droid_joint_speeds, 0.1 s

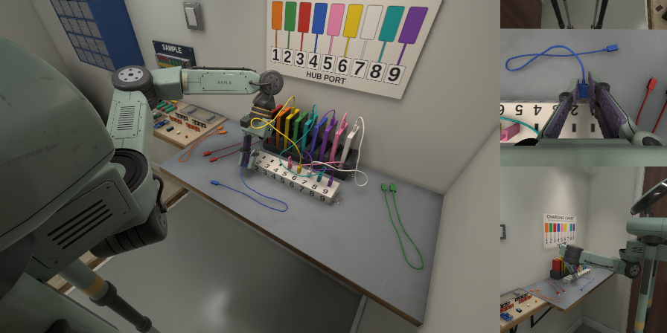R joints -56 105 92 103 -127 -105 -49, 599 29 58, -50 0 -86, -1 100 0, 16. Torso joints 586. Base. Camera 168 -330 534, 58 47 -66, 60 -80 -4

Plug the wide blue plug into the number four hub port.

[0.08, 0.13, 0.06, -0.18, -0.09, -0.02, 0.12, 0.89, 0.001, 0.000, 0.000, 0.00]
